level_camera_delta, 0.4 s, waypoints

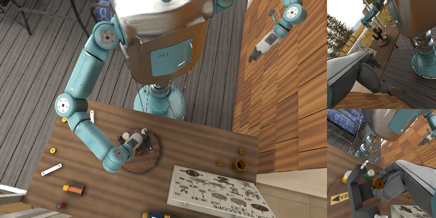R -106 954 171, 0 100 0, 61 0 79, 31, tips 15 24 124, 24 70 125, 6 70 125. L 455 815 569, 0 100 0, 72 0 70, 33, tips 15 -14 124, 15 -80 125, 6 -44 74. Base. Camera 1122, 2 94 34, 100 -2 0

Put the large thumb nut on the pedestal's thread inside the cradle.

R500508498500500500486t502510498i499495499m500495499 L500500501500500500499t500500500i500500500m500500500 B500500500
